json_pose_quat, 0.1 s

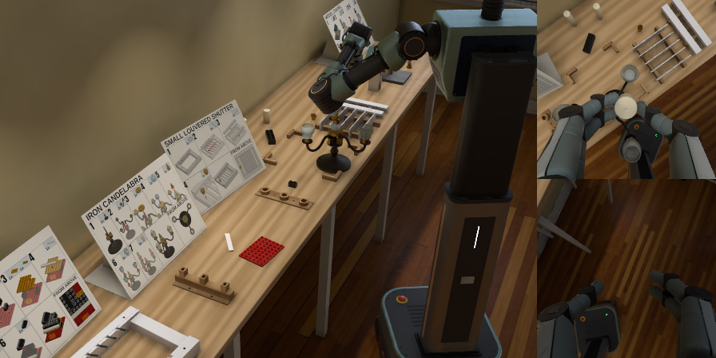R 508 -348 276, 36 -9 -93, -11 -99 6, 62, tips 0 -40 146, 12 39 147, -12 39 147. L 433 370 339, 32 12 -94, 34 -94 -1, 22, tips 0 21 145, 12 -18 147, -12 -19 146. Base. Camera -1931 818 1424, 84 -6 -54, -6 -100 0
{"right": {"position": [0.508, -0.348, 0.276], "rotation": [0.038, 0.981, -0.050, 0.185], "gripper": 0.062, "thumb": [0.000, -0.040, 0.146], "index": [0.012, 0.039, 0.147], "middle": [-0.012, 0.039, 0.147]}, "left": {"position": [0.433, 0.370, 0.339], "rotation": [0.033, -0.970, -0.171, -0.171], "gripper": 0.022, "thumb": [0.000, 0.021, 0.145], "index": [0.012, -0.018, 0.147], "middle": [-0.012, -0.019, 0.146]}, "base": [0.000, 0.000, 0.000]}

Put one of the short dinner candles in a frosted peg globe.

{"right": {"position": [0.508, -0.348, 0.277], "rotation": [0.038, 0.981, -0.050, 0.186], "gripper": 0.063}, "left": {"gripper": 0.008, "thumb": [0.000, 0.013, 0.142], "index": [0.012, -0.012, 0.145], "middle": [-0.012, -0.013, 0.145]}}
